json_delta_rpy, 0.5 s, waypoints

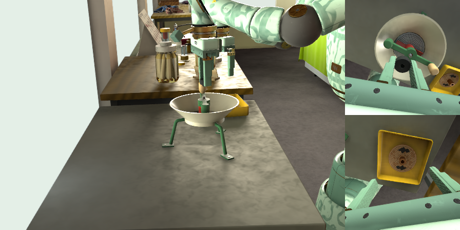R 422 -325 154, 0 0 -100, 42 -91 0, 110. L 527 1 204, 0 1 -100, 16 -99 -1, 30. Base. Camera 697 1125 494, -6 -94 -32, -100 8 -5

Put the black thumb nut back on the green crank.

{"right": {"position": {"x": -0.1, "y": 0.2, "z": 0.0}}, "left": {"position": {"x": 2.1, "y": -22.4, "z": -30.5}, "rotation": {"roll": 0.0, "pitch": -0.3, "yaw": 5.1}, "grip": 0.01}, "base": {"forward": -0.2, "left": 0.1, "turn_left": 0.0}}
